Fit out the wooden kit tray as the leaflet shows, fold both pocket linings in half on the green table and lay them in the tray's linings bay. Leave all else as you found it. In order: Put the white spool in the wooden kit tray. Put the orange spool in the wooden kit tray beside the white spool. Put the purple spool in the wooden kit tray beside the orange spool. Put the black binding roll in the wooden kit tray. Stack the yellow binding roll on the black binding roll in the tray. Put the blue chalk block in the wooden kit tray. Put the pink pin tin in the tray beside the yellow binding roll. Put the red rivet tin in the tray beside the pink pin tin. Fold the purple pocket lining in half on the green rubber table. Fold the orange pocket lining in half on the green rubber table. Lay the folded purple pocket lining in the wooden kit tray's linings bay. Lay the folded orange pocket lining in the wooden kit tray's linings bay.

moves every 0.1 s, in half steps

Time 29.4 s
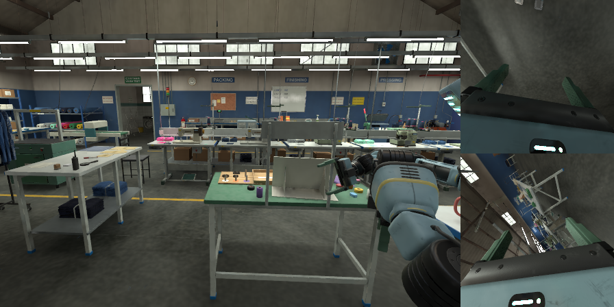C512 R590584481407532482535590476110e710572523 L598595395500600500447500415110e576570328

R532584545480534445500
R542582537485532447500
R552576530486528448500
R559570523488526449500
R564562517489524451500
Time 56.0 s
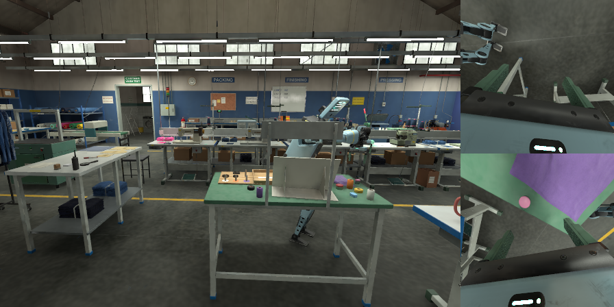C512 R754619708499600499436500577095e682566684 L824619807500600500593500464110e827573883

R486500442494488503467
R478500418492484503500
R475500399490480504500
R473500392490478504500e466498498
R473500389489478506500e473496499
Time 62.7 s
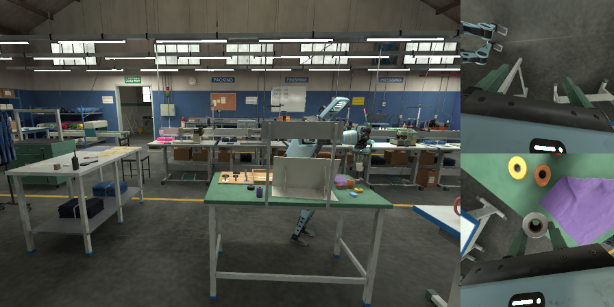C512 R746619684495599490423503564042e672567683 L824619807500600500593500464110e827573883

R527502611511522494500e527496501
R524504603511522494500e534500502
R522500590511518494500e528498502
R514502566508512497500
R509500542504508498500
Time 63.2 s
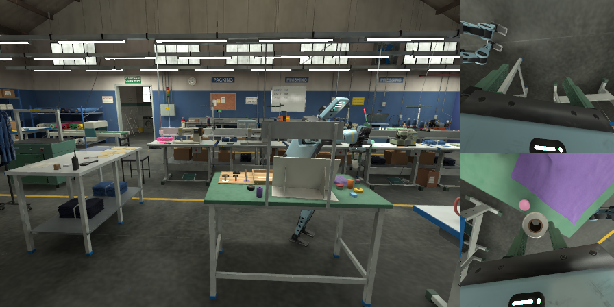C512 R752619710499600499436500577042e680566684 L824619807500600500593500464110e827573883

R503500520
R502500504501502499500
R501500499
hold
hold
B499498495
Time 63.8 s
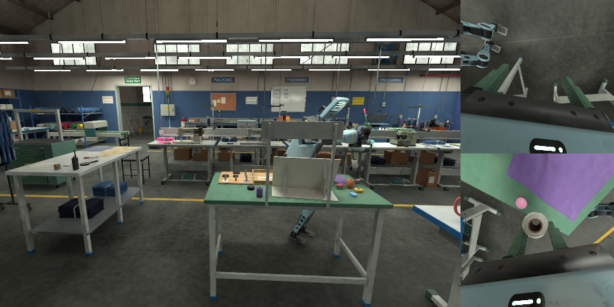C512 R752619711500600500437500578042e681566684 L824619807500600500593500464110e827573883

B497495487
B496492477
B494489468
B492486459
B490484451
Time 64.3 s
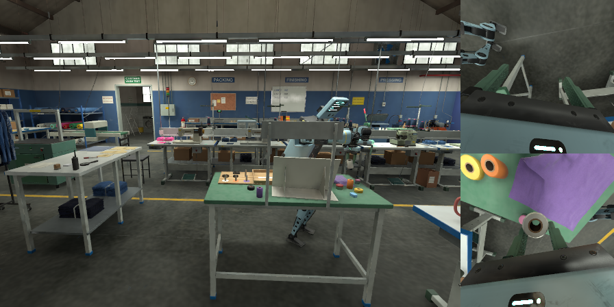C512 R736619704500600500445500583042e662566684 L817619793500600500590500456110e827573868

B489481444
B487479437
B486477431
B485476427
B484475423
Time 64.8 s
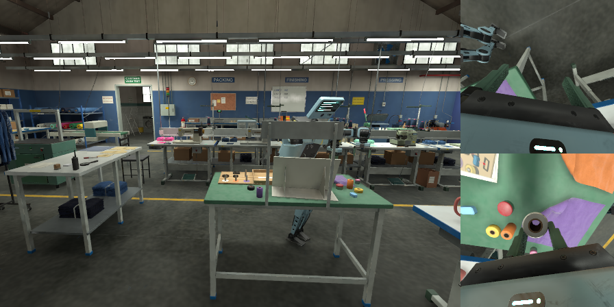C512 R693619694500600500467500594042e616566692 L793619760500600500576500435110e821573831

B483474421
B483473419
B483473418
B484473419
B484474422
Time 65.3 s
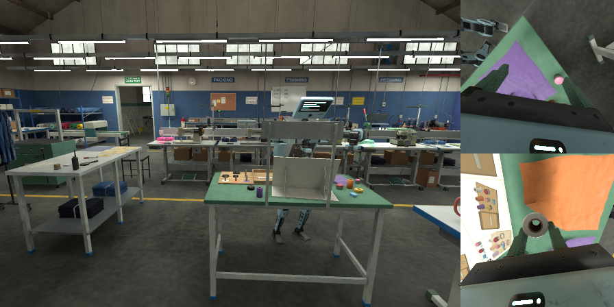C512 R637619696500600500497500600042e563566717 L752619729500600500553500415110e800573788

B485475426
B485477429
B486479434
B488480440
B490482448
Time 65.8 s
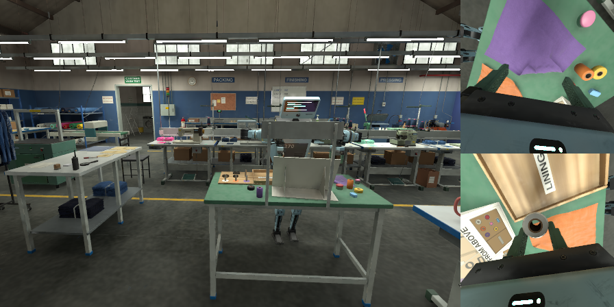C512 R595619709500600500520500598042e526566750 L715619715500600500531500405110e773573758

B492485456
B493488464
B495491472
B496494481
B498497491
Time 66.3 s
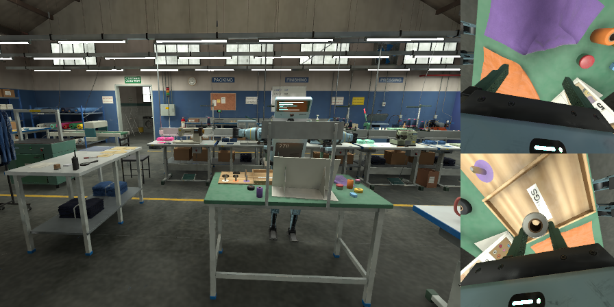C512 R571619723500600500535500594042e511566770 L690619710500600500517500401110e758573746

hold
hold
R487500496501500501500
R469500495502500504500
R442500489502500507500
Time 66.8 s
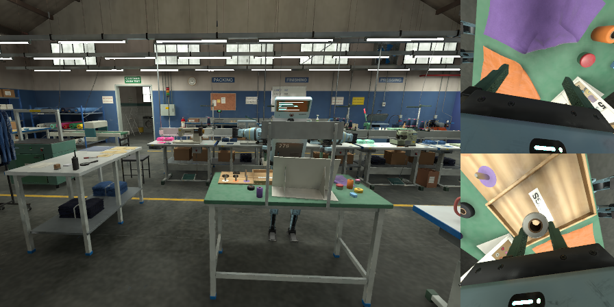C512 R568619722498600501535500594042e510567771 L690619710500600500517500401110e757573746

R419500483503500508500
R402500478504502510500
R393500476503502511500e482498527
R389498477505500513500e485496524
R391498478503500514500e488496522
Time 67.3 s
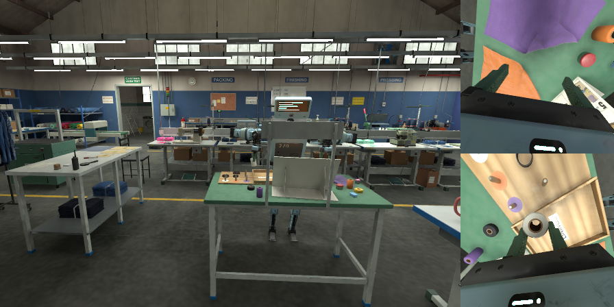C512 R542619717490599505535499594042e506567778 L690619710500600500517500401110e757573746

R389498477503502514500
R389498474505502513500
R391500476505500513500
R389500477503500514500
R391502478503500514500
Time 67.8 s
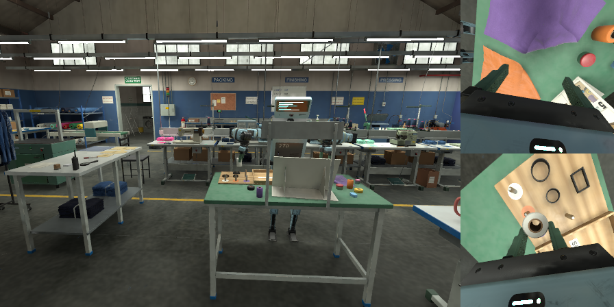C512 R515619711480598509536499593042e505567780 L690619710500600500517500401110e757573746

R392504477503502514500e508496486
R399514478503502514500e511500480
R412526479503500514500e514506474
R435546485
R459556488
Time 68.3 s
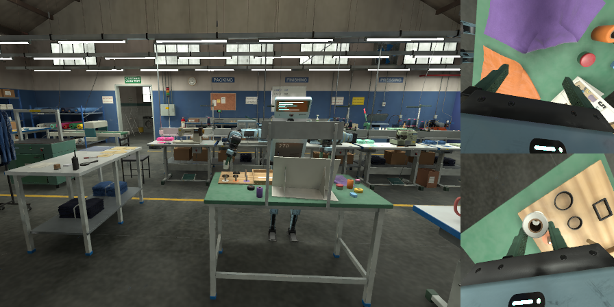C512 R487625706469594513537500593042e507569775 L690619710500600500517500401110e757573746

R481552493
R496534496
R501518499
hold
hold
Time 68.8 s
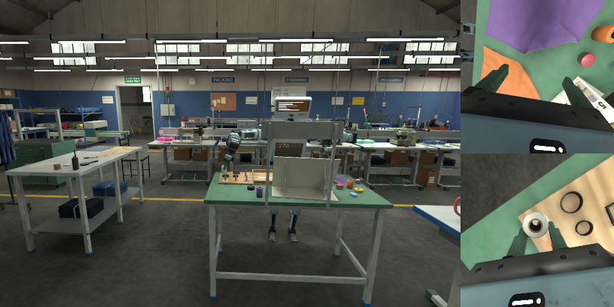C512 R484633705468594512537500593042e508572774 L690619710500600500517500401110e757573746

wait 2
R500500500501500501500
R503500500
R508504500
R513510498
R510518498
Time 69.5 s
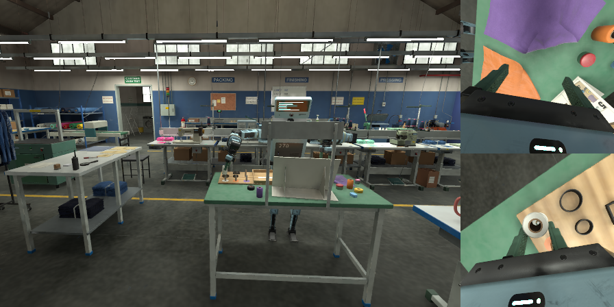C512 R486635705468594513537500593042e508573774 L690619710500600500517500401110e757573746

R504524498
R500532500
R499540499
R497542497
R497536497
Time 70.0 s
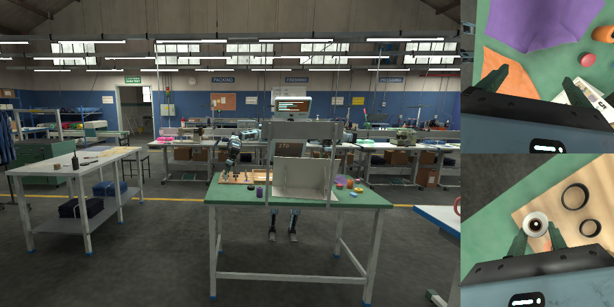C512 R487643705468594514537499593041e509577773 L690619710500600500517500401110e757573746

R499526499
R499520499
R500510497
hold
hold
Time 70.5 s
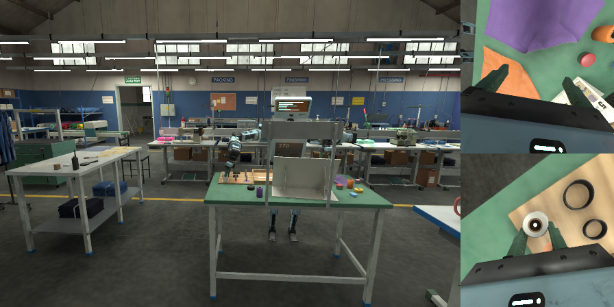C512 R487648705468594514537499593041e509579772 L690619710500600500517500401110e757573746

R499500499499500501514
hold
R499500499
hold
R500498500 L501500499500500500460
R500488500 L508500491500496500500
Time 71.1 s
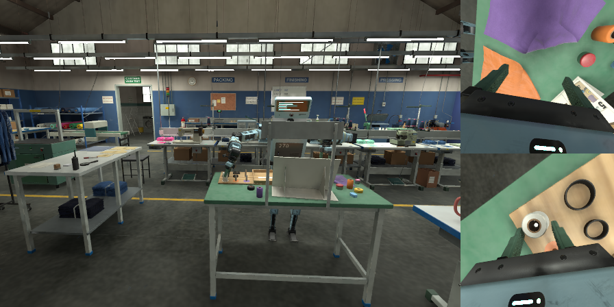C512 R486648705468594513537500593055e509579772 L690619710500600500517500401110e757573746

R500472500e497482503 L518500481500490500500
R501446501e494470506 L533500462500482500500
R504422501 L550500445500474500500
R516410504 L561500434500468500500
R533408506500500497500 L566500425500464500500
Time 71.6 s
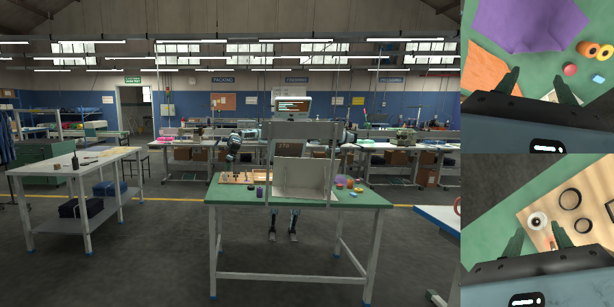C512 R488632705467594513537500593055e508571774 L700619698499600500536501407070e759573747

R555424511498500493500 L567500421499464499500
R578444517497500489500 L567502421499462499500
R594470520497500489500e491484519 L568508423499460499500
R607488522497498486500 L566516425499458499500
R609498522497498486500 L554530438499466499500
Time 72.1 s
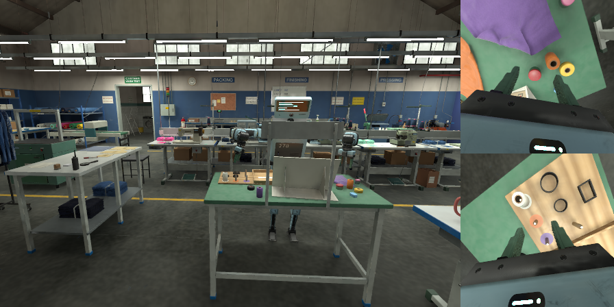C512 R509618710476597509536500593055e505566779 L719621677500600500567501426070e755574744

R611502523497500486500 L541544451499478499500e480508483
R611504523497500486500 L526558467499488499500
R611504523497500486500e505496491 L515560481
R611502523497498486500 L507550493
R611502523495498487500 L503532497
